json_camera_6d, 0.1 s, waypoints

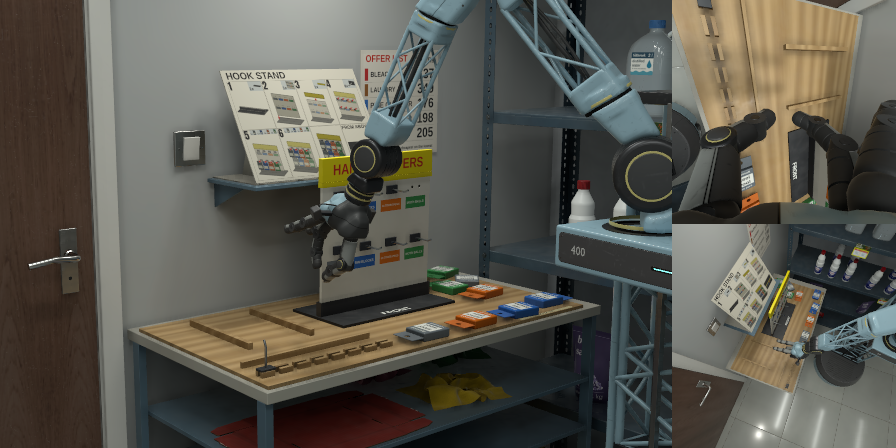R -26 91 2137, -39 82 43, -48 -58 66, 22, tips 0 -24 176, 30 122 159, 0 22 178, -30 122 159. Base. Camera 658, 0 -98 -17
{"arm": {"position": [-0.026, 0.091, 2.137], "rotation": [-0.786, -0.057, -0.615, -0.477, -0.576, 0.663], "gripper": 0.022, "thumb": [0.000, -0.024, 0.176], "index": [0.030, 0.122, 0.159], "middle": [0.000, 0.022, 0.178], "ring": [-0.030, 0.122, 0.159]}, "base": [0.000, 0.000, 0.000]}

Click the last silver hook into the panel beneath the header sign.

{"arm": {"position": [-0.089, 0.145, 2.055], "rotation": [-0.785, 0.057, -0.617, -0.600, -0.319, 0.734], "gripper": 0.022, "thumb": [0.000, -0.024, 0.176], "index": [0.030, 0.125, 0.157], "middle": [0.000, 0.021, 0.178], "ring": [-0.030, 0.125, 0.157]}, "base": [0.001, 0.000, 0.000]}
